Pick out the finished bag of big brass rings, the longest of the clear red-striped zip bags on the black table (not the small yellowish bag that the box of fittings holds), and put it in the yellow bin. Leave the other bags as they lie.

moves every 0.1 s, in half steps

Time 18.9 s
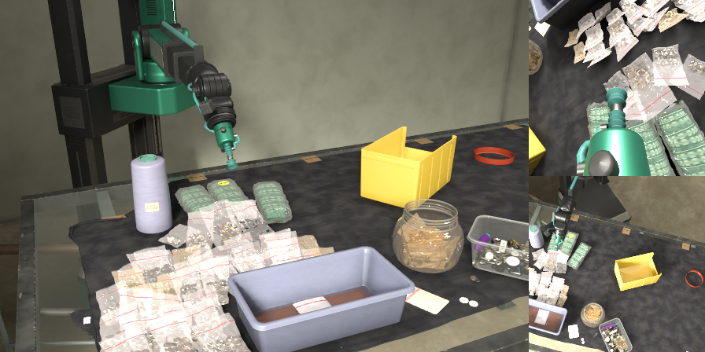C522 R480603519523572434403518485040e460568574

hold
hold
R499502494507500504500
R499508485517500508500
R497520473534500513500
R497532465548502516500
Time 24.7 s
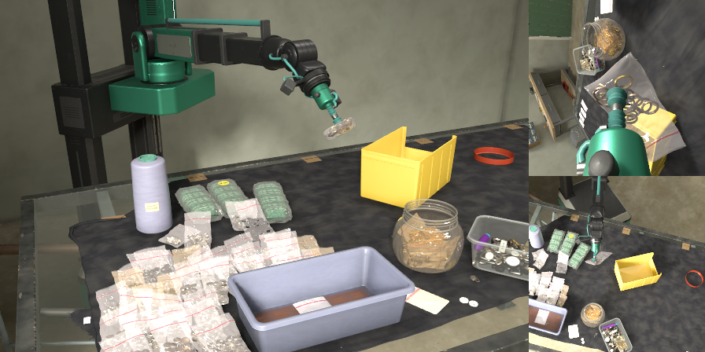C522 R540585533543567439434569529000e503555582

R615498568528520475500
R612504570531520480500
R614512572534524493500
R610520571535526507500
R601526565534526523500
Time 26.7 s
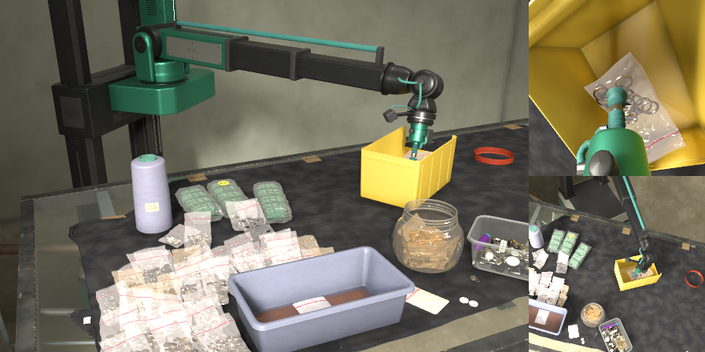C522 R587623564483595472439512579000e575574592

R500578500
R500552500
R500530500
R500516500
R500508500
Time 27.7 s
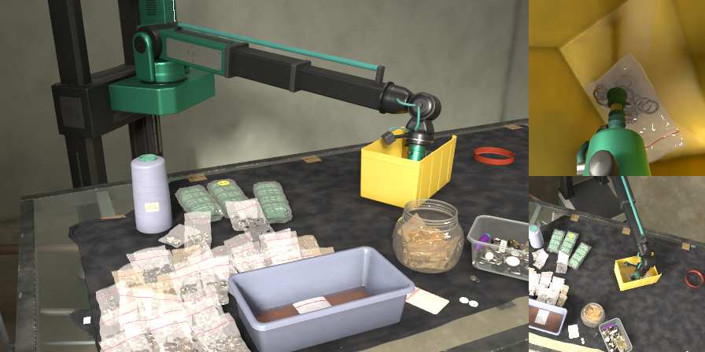C522 R587634564483595473440512579040e575586592

hold
hold
hold
R500498500
R500496500
R500490500
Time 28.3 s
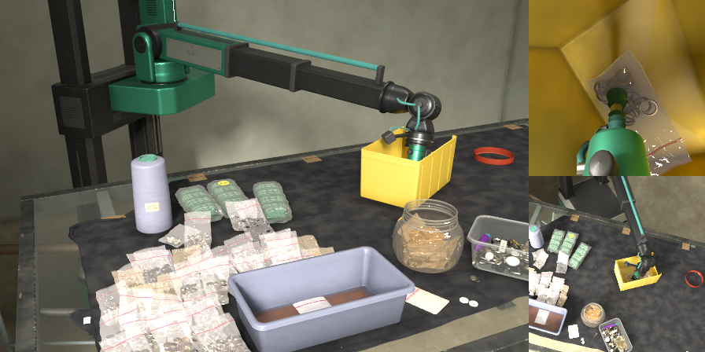C522 R587633564483595473440512579040e575585592

R500474500
R500454500
R500424500
R500398500498500498500
R500382500496498489500
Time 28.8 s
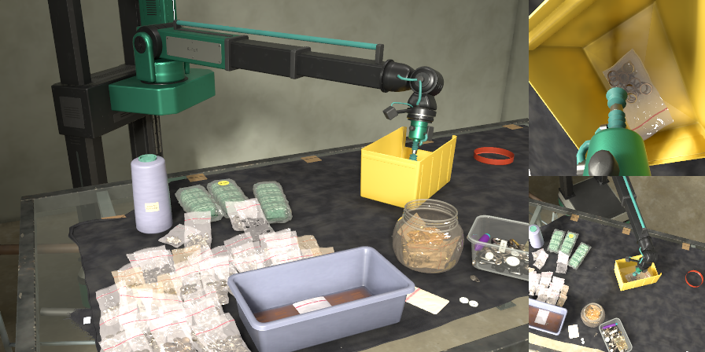C522 R587615564484595472440513579040e575572592

R498378502494496478500
R491392506489494463500
R485412513486492450500
R478434518483490443500
R476448520483490443500
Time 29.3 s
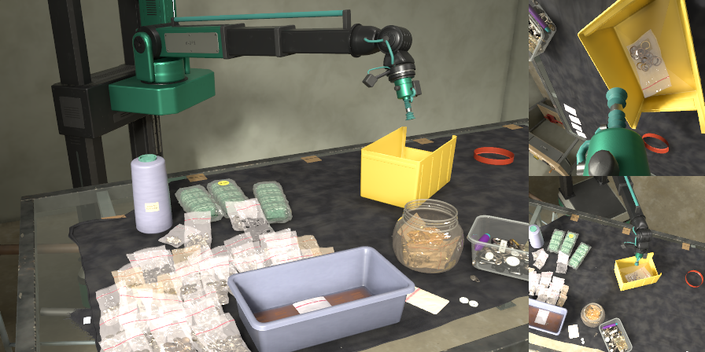C522 R583591566523589460446546571040e556551600

R473456521483490445500
R475464521485492452500
R480476516489494463500
R486484509493496474500
R495492505497498487500
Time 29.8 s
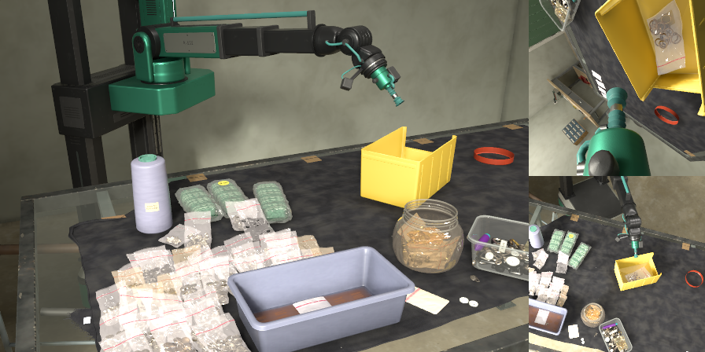C522 R578584571553571454462569562040e534552609

R500498502
hold
hold
hold
hold
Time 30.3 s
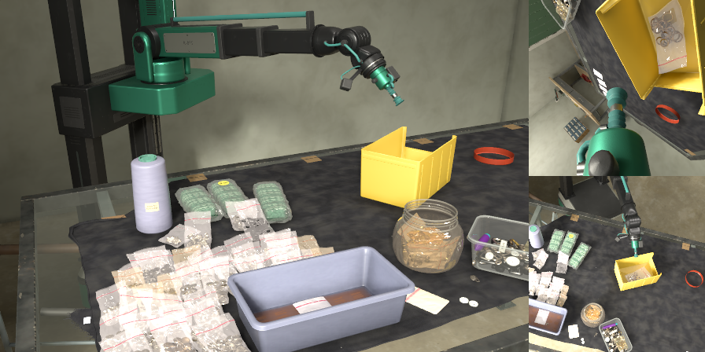C522 R578584571554570454462569562040e533552610

hold
hold
hold
hold
hold
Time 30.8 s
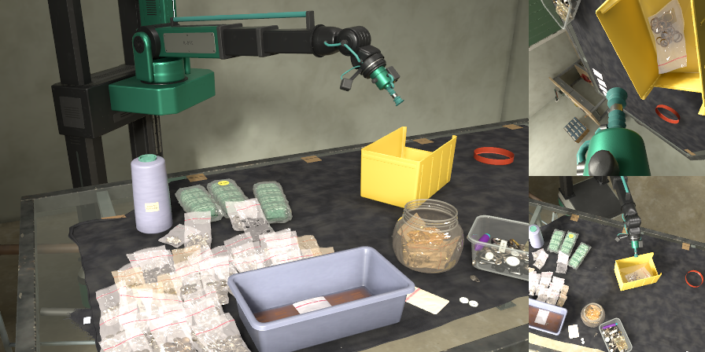C522 R578584571554570454462569562040e533552610

done
